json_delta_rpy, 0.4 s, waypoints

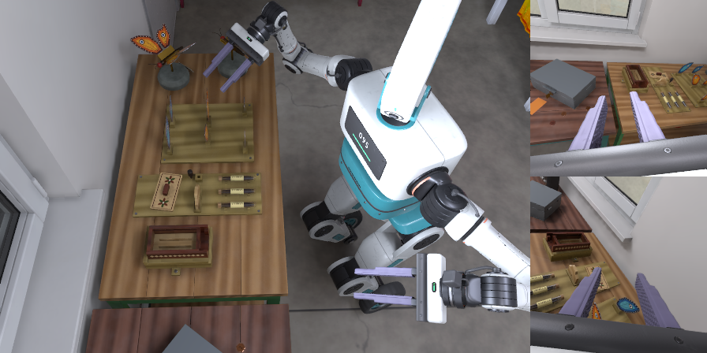R 445 -359 325, 84 33 -42, 47 -83 29, 57. L 357 361 377, 71 -52 -47, -44 -85 28, 38. Base. Camera 684 591 1317, -21 -50 -84, -93 37 2

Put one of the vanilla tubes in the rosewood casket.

{"right": {"position": {"x": 59.4, "y": 13.4, "z": -32.5}, "rotation": {"roll": 4.0, "pitch": 6.7, "yaw": -17.7}}, "left": {"position": {"x": 90.3, "y": -107.3, "z": -54.4}, "rotation": {"roll": 4.8, "pitch": -0.5, "yaw": 1.8}}, "base": {"forward": 0.1, "left": 0.0, "turn_left": 0.0}}
